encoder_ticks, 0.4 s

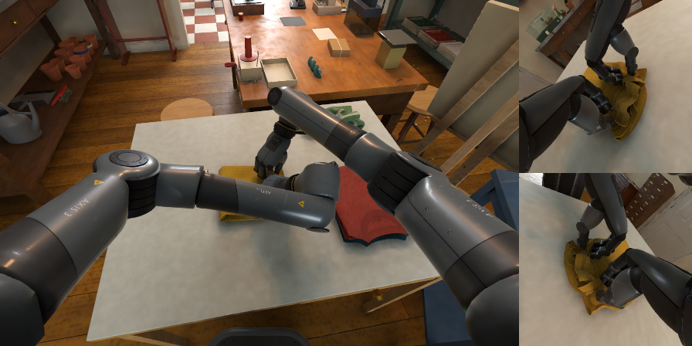R joints 61 18 -51 49 94 -93 -101, 575 -40 764, -2 0 -100, -72 69 1, 12, tips 16 29 124, 24 58 125, 6 57 125, -13 55 121. L joints 67 14 -90 92 47 -108 150, 484 -47 764, 1 0 -100, -56 -83 -1, 13, tips 16 -31 124, 25 -61 125, 6 -60 125, -13 -57 121. Torso joints 605. Base. Head 0 52. Camera 123 1 1353, 62 0 -79, 0 -100 0
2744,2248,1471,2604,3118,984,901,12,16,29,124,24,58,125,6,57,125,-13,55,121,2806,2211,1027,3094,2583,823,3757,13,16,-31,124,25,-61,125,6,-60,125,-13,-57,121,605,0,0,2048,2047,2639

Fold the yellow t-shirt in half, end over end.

2738,2249,1470,2605,3117,986,900,0,17,33,123,23,47,124,6,48,125,-13,48,121,2805,2207,1026,3083,2585,832,3751,0,17,-35,123,24,-54,125,6,-51,124,-13,-49,121,605,0,0,2048,2049,2639
